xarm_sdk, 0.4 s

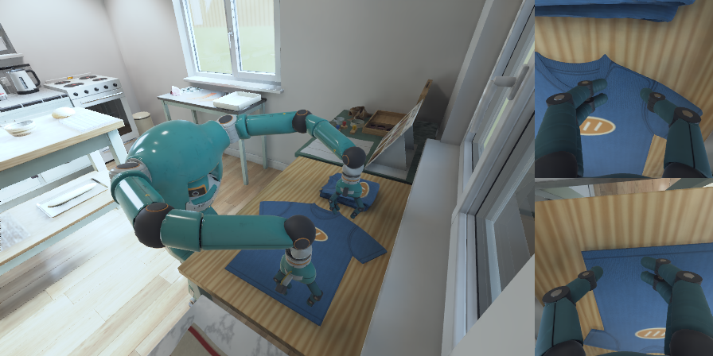R 651 -174 59, 0 1 -100, -100 2 0, 53, tips 0 -38 145, 12 31 146, -12 31 146. L 648 213 50, 0 0 -100, 100 -2 0, 45, tips 0 32 145, 12 -31 147, -12 -31 146. Base. Camera 815 -514 687, -48 68 -56, 83 55 -5
right.set_servo_cartesian([651.0, -174.0, 59.5, -179.9, 0.3, -90.9])
right.set_gripper_position(354)
right.move_thumb(0.0, -38.2, 145.5)
right.move_index(11.5, 31.4, 146.5)
right.move_middle(-11.5, 31.4, 146.5)
left.set_servo_cartesian([648.2, 212.9, 49.6, -179.9, 0.0, 89.0])
left.set_gripper_position(305)
left.move_thumb(0.0, 31.5, 145.2)
left.move_index(11.5, -30.9, 146.6)
left.move_middle(-11.5, -30.9, 146.1)
base.move(0.0, 0.0, 0.0)

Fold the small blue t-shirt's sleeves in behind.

right.set_servo_cartesian([651.3, -173.0, 44.2, -179.8, 0.3, -90.9])
right.set_gripper_position(287)
right.move_thumb(0.0, -31.6, 145.3)
right.move_index(11.5, 31.0, 146.4)
right.move_middle(-11.5, 31.0, 146.4)
left.set_servo_cartesian([648.1, 213.4, 34.1, -180.0, 0.0, 89.0])
left.set_gripper_position(309)
left.move_thumb(0.0, 31.8, 145.2)
left.move_index(11.5, -31.2, 146.4)
left.move_middle(-11.5, -31.2, 146.2)
base.move(0.0, 0.1, 0.0)
